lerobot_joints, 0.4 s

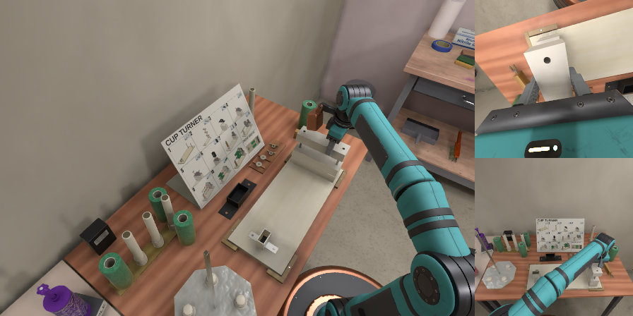R joints 66 -10 104 1 86 -49, 263 -450 172, 3 -1 -100, 30 95 0, 56. Base. Camera 383 361 948, 19 -63 -76, -95 -31 2
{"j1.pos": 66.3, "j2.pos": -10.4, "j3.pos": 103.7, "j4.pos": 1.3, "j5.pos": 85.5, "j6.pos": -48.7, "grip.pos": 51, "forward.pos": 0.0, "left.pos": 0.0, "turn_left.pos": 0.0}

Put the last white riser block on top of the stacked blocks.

{"j1.pos": 66.3, "j2.pos": -10.5, "j3.pos": 104.1, "j4.pos": 1.3, "j5.pos": 85.2, "j6.pos": -48.8, "grip.pos": 42, "forward.pos": 0.0, "left.pos": 0.0, "turn_left.pos": 0.0}
